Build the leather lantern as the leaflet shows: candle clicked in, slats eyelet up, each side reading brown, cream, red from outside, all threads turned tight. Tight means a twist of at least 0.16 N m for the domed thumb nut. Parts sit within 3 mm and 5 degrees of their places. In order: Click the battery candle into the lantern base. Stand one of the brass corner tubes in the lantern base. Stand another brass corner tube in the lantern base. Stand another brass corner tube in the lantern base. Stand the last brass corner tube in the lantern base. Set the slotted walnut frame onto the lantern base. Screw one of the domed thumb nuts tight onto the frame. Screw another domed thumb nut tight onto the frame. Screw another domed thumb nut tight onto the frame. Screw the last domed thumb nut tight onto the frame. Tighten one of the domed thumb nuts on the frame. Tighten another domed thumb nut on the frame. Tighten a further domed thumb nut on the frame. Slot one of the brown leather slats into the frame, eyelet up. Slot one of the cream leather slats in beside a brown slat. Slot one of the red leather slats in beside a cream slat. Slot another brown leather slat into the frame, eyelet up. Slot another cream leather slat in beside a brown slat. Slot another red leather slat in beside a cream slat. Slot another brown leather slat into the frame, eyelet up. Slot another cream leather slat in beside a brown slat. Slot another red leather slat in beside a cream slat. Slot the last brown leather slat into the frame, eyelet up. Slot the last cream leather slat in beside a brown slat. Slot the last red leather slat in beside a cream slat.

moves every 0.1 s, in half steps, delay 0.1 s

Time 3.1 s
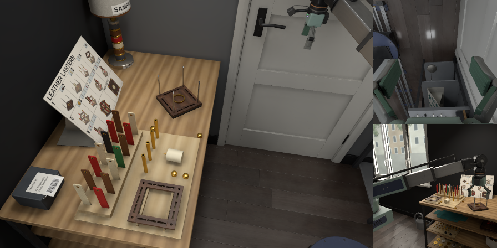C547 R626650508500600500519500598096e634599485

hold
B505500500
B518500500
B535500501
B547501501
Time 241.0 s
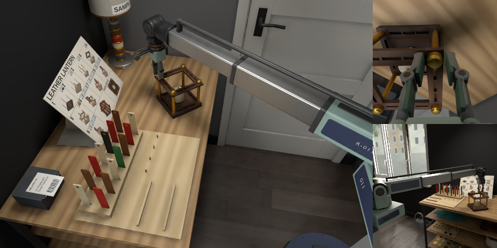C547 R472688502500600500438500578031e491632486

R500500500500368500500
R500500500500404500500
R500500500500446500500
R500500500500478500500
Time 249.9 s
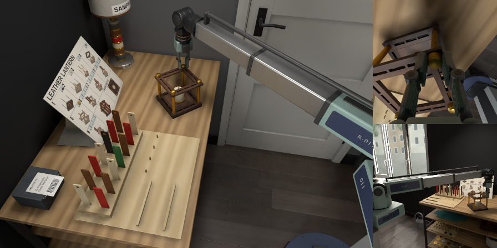C547 R500688520500600500596500529022e516632501

R499500498500508500500
R499500498500546500500
R499500498500592500500
R499500498500628500500
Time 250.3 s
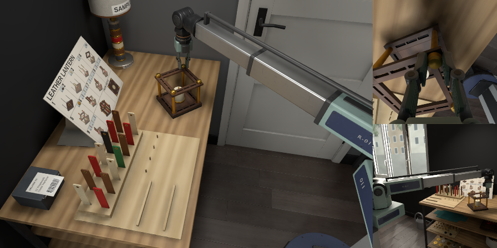C547 R500688520500600500600500510022e516632501

R500500500500644500500
R500500500500650500500
R498500501500644500500
R498500501500606500500
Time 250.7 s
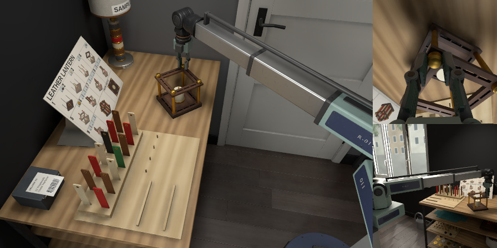C547 R500688520500600500583500445022e516632501

R500500500500562500500
hold
hold
hold
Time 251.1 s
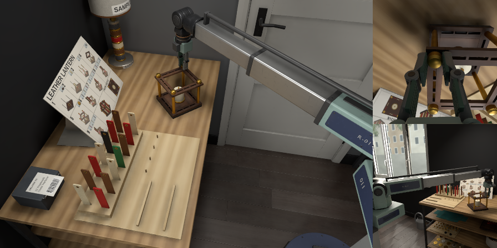C547 R500688520500600500558500419021e516632501

hold
R500500500500502500512
hold
hold
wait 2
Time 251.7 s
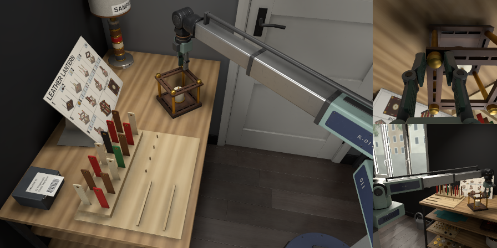C547 R500688520500600500558500418033e516632501

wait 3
R500476500
R500454496500496500500
R495440482500484500500
R492444465500468500500
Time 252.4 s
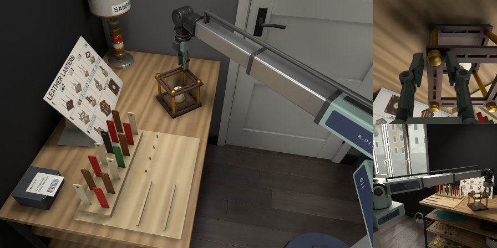C547 R500685520500600500558500418033e516629501

R490458452500456500500
R489474445500452500500
R490488444500450500500
R487494444500450500500
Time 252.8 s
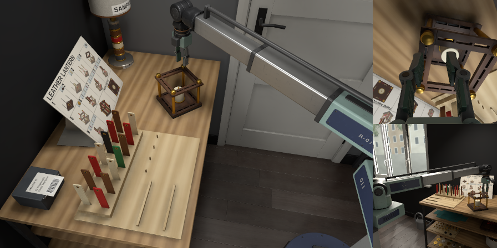C547 R498678513500600500573500431033e515623495

R486498442500450500500
R486500442500450500500
R489500443500450500500
R489500443500450500500
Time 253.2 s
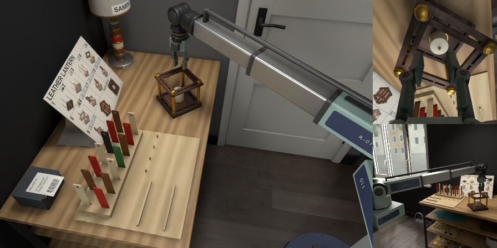C547 R496677504500600500589500454033e514622486

R486500442500448500500
R487500444500448500500
R487500444498450501500
R487500444498450501500
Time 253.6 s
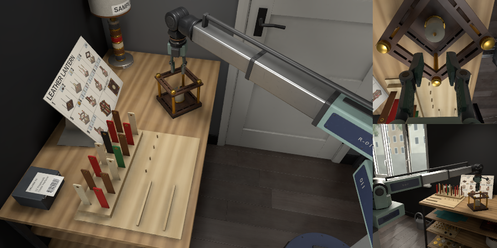C547 R494677495500600500598500481033e512622477

R488500441499450498500
R489500443500450500500
R488504441500450500500
R486510442500450500500
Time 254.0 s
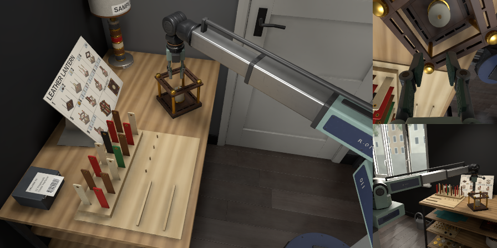C547 R492677486500600500600500509033e511622469

R487526444500452500500
R489542450500456500500
R493554464500468500500
R495558482
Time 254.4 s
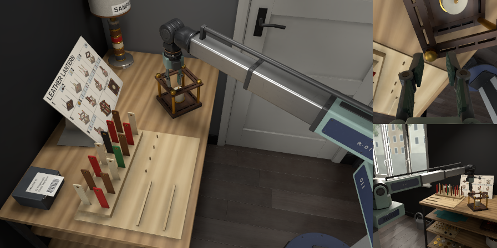C547 R490681476500600500592500538033e509627459

R498544494
hold
hold
hold
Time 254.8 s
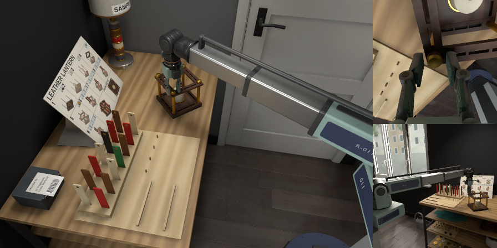C547 R489688474500600500590500543033e509632458

hold
R500500500500500500478
hold
hold
hold
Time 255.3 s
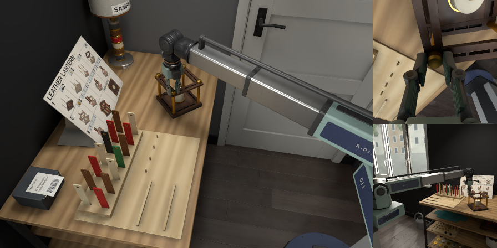C547 R489688474500600500590500543022e509632458

R500500500500524500500
R500500500500568500500
R500500500500612500500
R500500500500638500500
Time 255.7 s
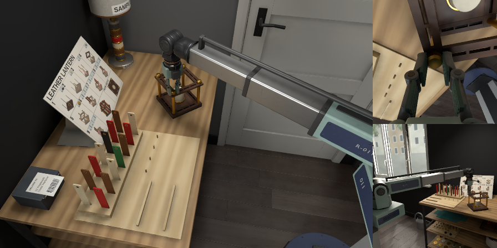C547 R489688474500600500594500533022e509632458

R500500500500648500500
R500500500500652500500
R500500500500628500500
R500500500500584500500
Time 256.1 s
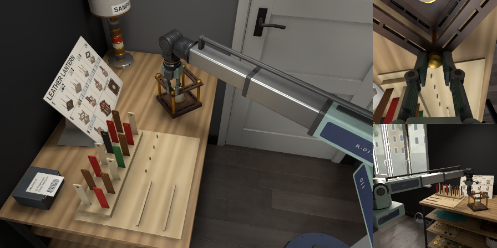C547 R489688474500600500590500457022e509632458

hold
hold
hold
hold
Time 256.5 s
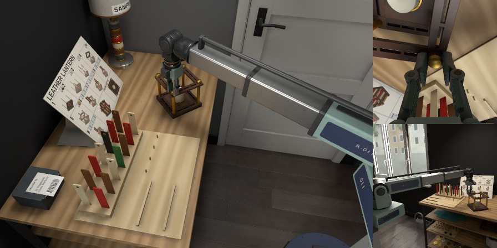C547 R489688474500600500569500428022e509632458

R502500499500500500511
hold
hold
hold
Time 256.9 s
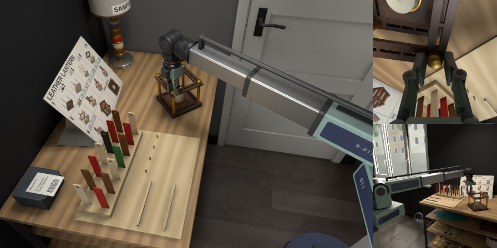C547 R490688474500600500569500428033e509632458

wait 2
R499476503
R498454504500496500500
R493440512500484500500
R487444520500470500500
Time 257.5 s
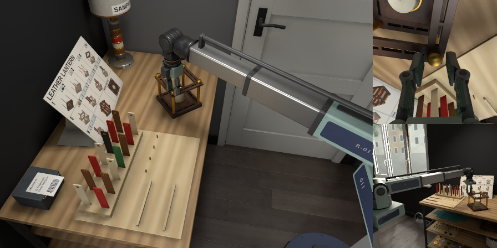C547 R489685474500600500570500428033e509630459

R481460529500458500500
R478476536500452500500
R478486536500450500500
R478494536500450500500
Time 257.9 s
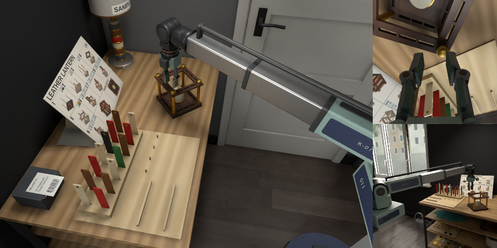C547 R487678479500600500584500446033e505623464

R477498534500450500500
R477500534500450500500
R477500534500450500500
R478500536500450500500
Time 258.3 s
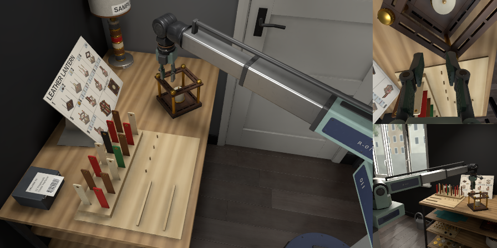C547 R483677484500600500595500468033e503622468

R478500536500448500500
R478500536500448500500
R477500534500450500500
R477500534500450500500
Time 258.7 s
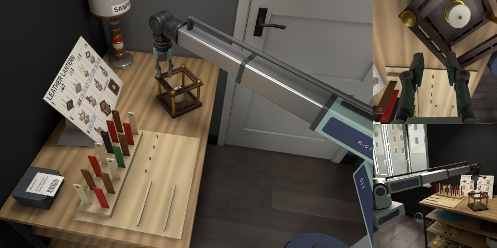C547 R480677490500600500600500496033e499622473

R478500536500450500500
R478502536500450500500
R480504535500450500500
R480510535500450500500
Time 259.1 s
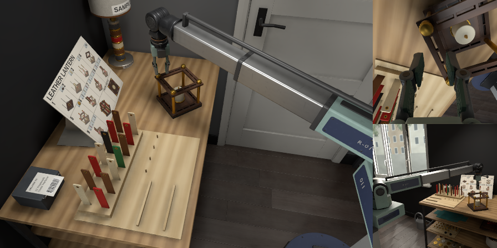C547 R476677496500600500596500527033e494622480

R478524533500452500500
R480542532500456500500
R485556521500468500500
R492560513
